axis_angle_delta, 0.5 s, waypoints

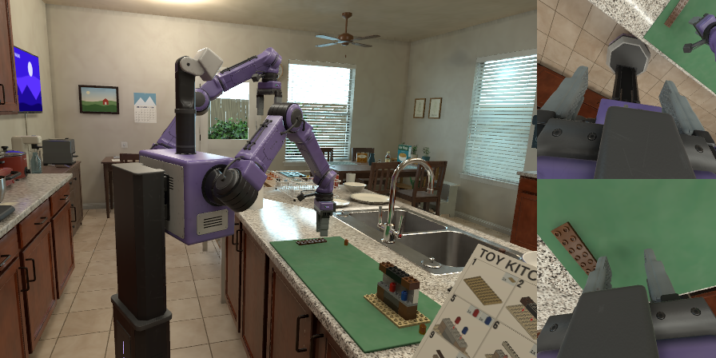R 530 -181 84, 0 -1 -100, -55 -83 1, 44. L 481 95 526, 0 0 -100, 0 -100 0, 94. Base. Camera -520 -1046 523, 65 74 -18, 75 -66 3

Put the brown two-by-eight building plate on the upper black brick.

right position: 3.1 7.5 -2.7; rotation: 0.05 -0.02 1.00 14.1
left position: 0.0 0.0 0.0; rotation: -0.85 0.44 0.30 0.1
